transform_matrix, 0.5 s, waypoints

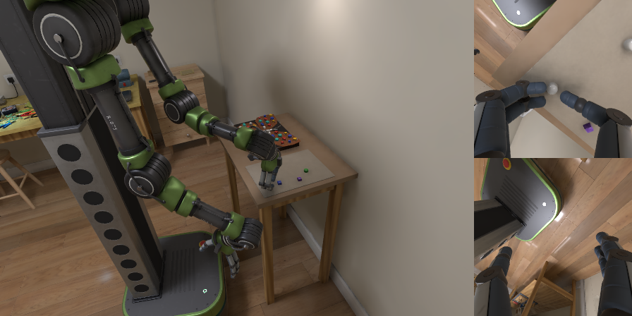R 257 -248 631, -29 8 -95, 73 -63 -28, 126, tips 0 -75 146, 12 74 147, -12 74 147. L 493 -76 799, 0 0 -100, 59 81 0, 18, tips 0 19 130, 12 -17 131, -12 -17 131. Base. Camera 329 -868 1505, 5 81 -58, 99 -12 -9
right matrix: 0.620 0.728 -0.292 0.257 0.775 -0.627 0.084 -0.248 -0.122 -0.278 -0.953 0.631; gripper: 0.126; thumb: 0.000 -0.075 0.146; index: 0.012 0.074 0.147; middle: -0.012 0.074 0.147
left matrix: -0.810 0.587 0.002 0.493 0.587 0.810 0.002 -0.076 0.000 0.002 -1.000 0.799; gripper: 0.018; thumb: 0.000 0.019 0.130; index: 0.012 -0.017 0.131; middle: -0.012 -0.017 0.131
base: 0.000 0.000 0.000

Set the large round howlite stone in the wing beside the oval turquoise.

right matrix: 0.620 0.728 -0.292 0.257 0.775 -0.627 0.083 -0.248 -0.122 -0.277 -0.953 0.631
left matrix: -0.810 0.586 0.002 0.493 0.586 0.810 0.001 -0.076 -0.001 0.002 -1.000 0.780; index: 0.012 -0.016 0.131
